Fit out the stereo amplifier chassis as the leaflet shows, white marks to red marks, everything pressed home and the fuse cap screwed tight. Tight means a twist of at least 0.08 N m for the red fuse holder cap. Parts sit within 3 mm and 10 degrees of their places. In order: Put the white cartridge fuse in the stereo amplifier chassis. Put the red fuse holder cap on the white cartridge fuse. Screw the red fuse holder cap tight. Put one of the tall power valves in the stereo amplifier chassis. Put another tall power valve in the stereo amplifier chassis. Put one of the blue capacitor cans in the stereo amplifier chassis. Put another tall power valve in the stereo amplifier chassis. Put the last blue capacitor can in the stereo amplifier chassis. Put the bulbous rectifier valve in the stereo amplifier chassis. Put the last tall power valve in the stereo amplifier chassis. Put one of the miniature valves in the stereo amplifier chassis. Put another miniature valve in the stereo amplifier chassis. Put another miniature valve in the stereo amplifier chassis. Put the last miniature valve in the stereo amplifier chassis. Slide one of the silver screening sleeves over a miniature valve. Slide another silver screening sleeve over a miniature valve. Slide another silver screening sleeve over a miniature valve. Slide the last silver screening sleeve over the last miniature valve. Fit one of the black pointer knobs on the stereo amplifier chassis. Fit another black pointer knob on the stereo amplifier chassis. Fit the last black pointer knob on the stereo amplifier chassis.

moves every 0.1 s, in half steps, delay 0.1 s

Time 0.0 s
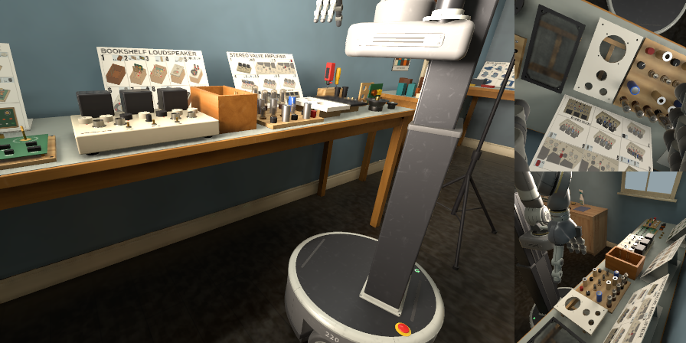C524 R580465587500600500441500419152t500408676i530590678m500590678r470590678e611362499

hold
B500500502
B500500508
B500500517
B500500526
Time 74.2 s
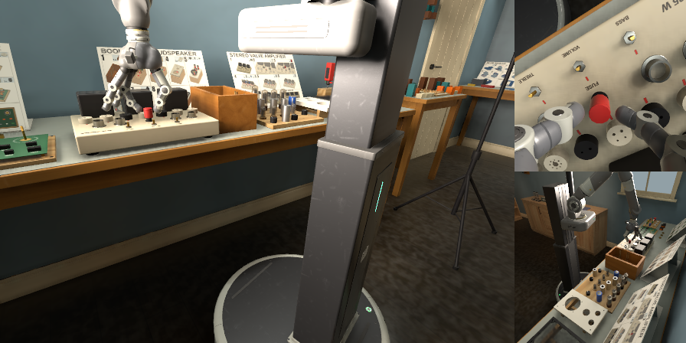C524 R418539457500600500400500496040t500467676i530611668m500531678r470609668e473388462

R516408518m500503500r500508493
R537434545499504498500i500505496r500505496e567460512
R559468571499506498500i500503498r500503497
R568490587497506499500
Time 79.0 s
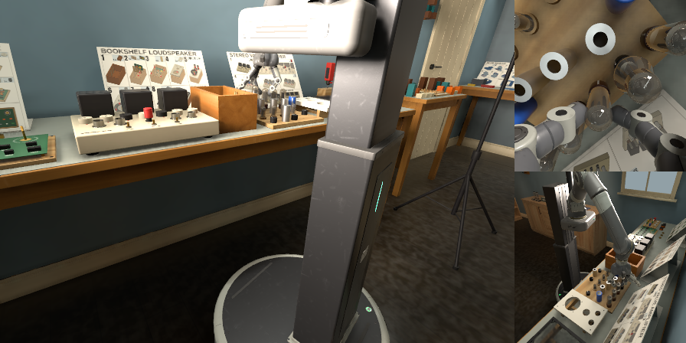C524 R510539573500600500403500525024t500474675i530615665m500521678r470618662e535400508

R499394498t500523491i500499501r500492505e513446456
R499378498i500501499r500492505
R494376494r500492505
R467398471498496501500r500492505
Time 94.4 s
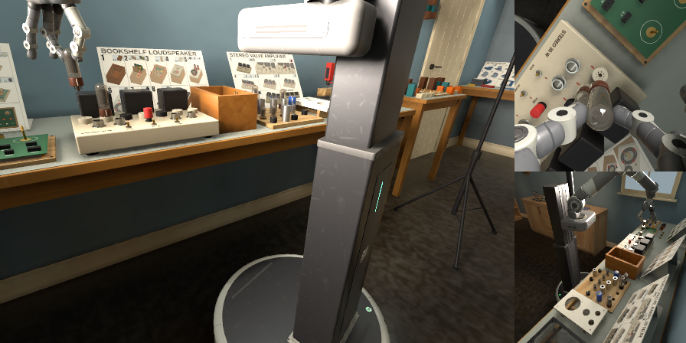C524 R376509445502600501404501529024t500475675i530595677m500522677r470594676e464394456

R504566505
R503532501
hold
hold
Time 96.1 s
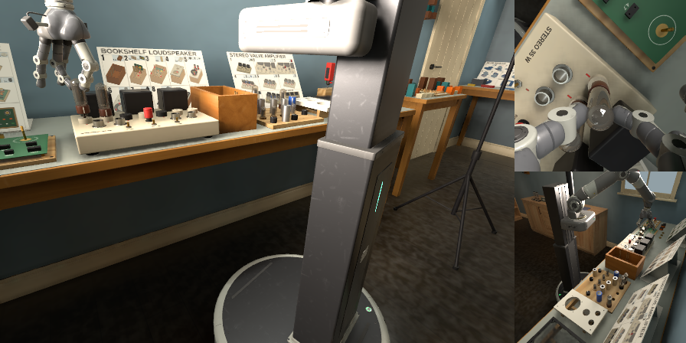C524 R376524446498600501404498529024t500475675i530595677m500522677r470594676e459401458

hold
R502506499
R502500499
R502496499
R502496499
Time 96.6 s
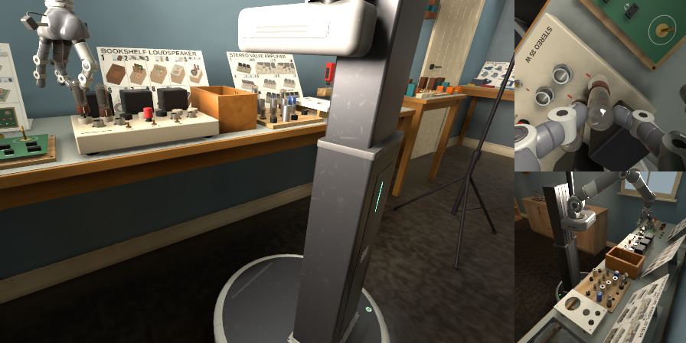C524 R376524446498600501404498529024t500475675i530595677m500522677r470594676e459401457

R500500500
R500506500
R500510500e499508509
R500512500
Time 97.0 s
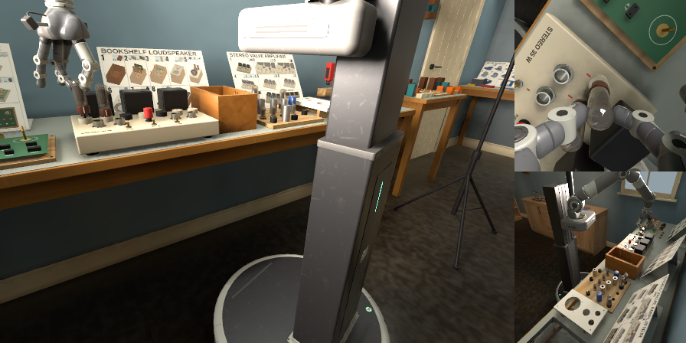C524 R376525446499600501404498529024t500475675i530595677m500522677r470594676e459401457

hold
hold
hold
hold
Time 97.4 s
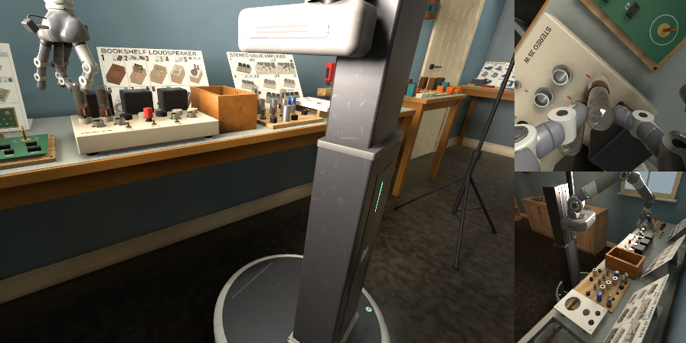C524 R376526446499600501404498529024t500475675i530595677m500522677r470594676e458402458

R501512502
R500520500
R500524500
R503528501
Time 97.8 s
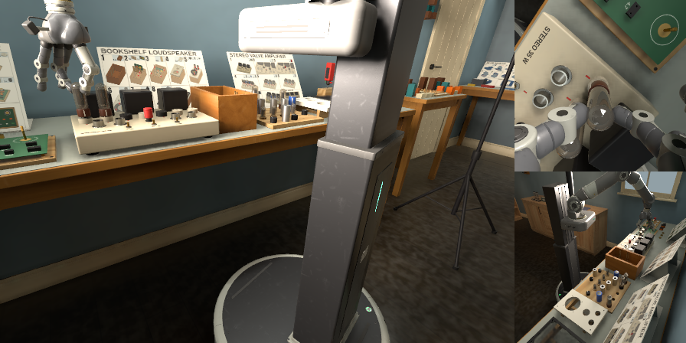C524 R376527445498600501404498529024t500475674i530595677m500522677r470594676e458403459

R503526501
hold
R500510500
R500504500
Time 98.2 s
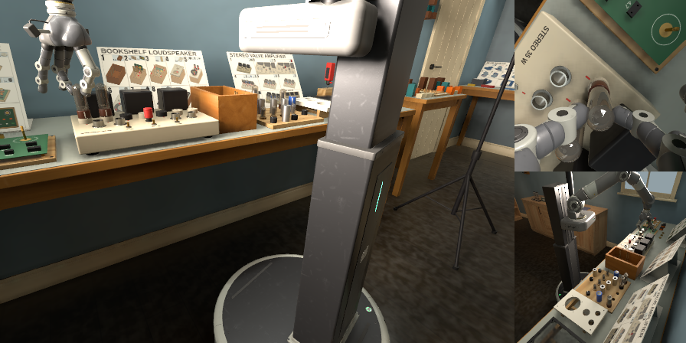C524 R376528446498600501404498529024t500475674i530595677m500522677r470594676e458403459

R500500500
R500496500
R500496500
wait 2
R502498499t500511497m500483494
R502500499t500501500m500499500
Rt500499500m500501500
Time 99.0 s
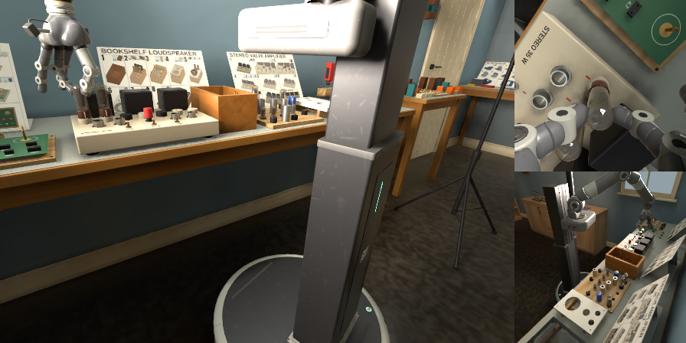C524 R376528446498600501404498529025t500474675i530595677m500522677r470594676e458403458

R500502500t500497500m500502500
R500500500t500496500m500503500
R500494500t500491500i500509496m500509500r500509496
R500470500t500485500i500517491m500516500r500519489
R503446503t500488500i500521487m500513500r500520489
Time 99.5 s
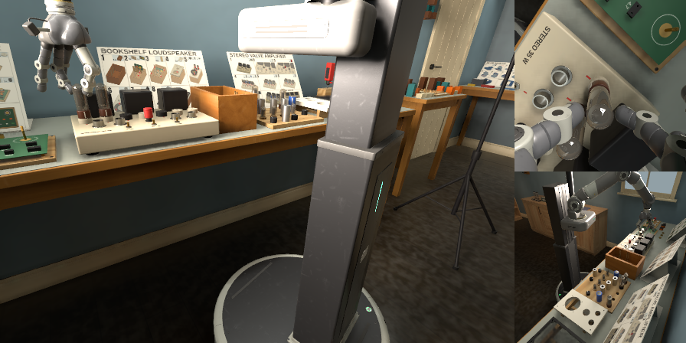C524 R376526445499600501404498529038t500468675i530599675m500529678r470598675e458402458

R517428513i500518488r500519488
R533424525i500514489r500514490
R558450542500498500500i500509492r500509493
R578486559499496498500i500506495
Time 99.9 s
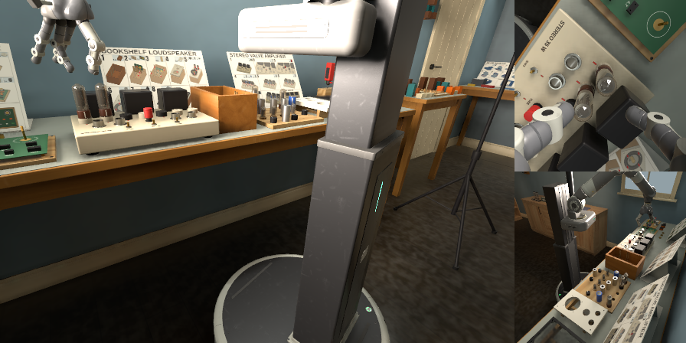C524 R381511449498600501404497529058t500458675i530620661m500540678r470621660e465393459

R586504565499496498500
R586506565497496499500r500502498e558470536
R585506563499496498500r500501499e557474534
R586506565
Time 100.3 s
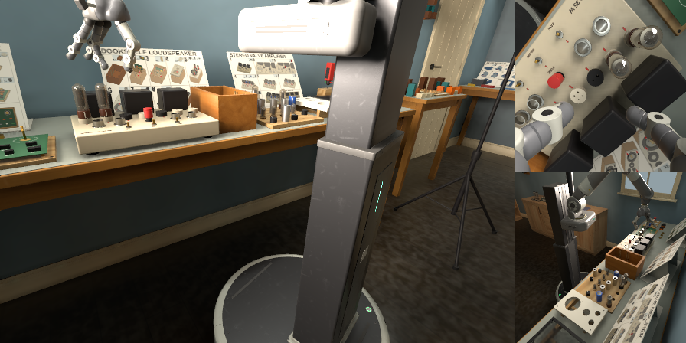C524 R400512463498600500403498526058t500458675i530625657m500540678r470624658e479384465

R586506565499498498500
R586506565499496498500
R586508565499496498500
R586508565499496498500
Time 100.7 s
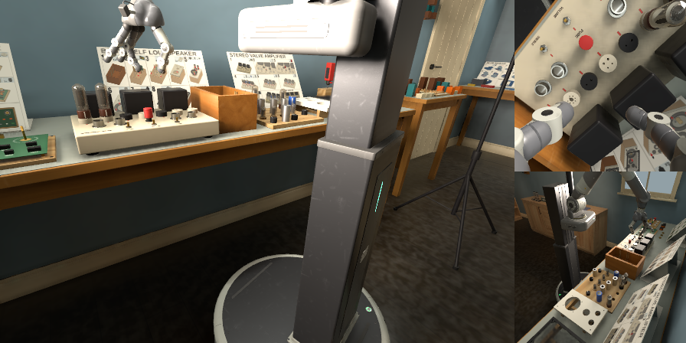C524 R416513476498600501403498523058t500458675i530625657m500540678r470624657e491378470

R584506565
R586506565499498498500
R585506563499496498500
R585506563
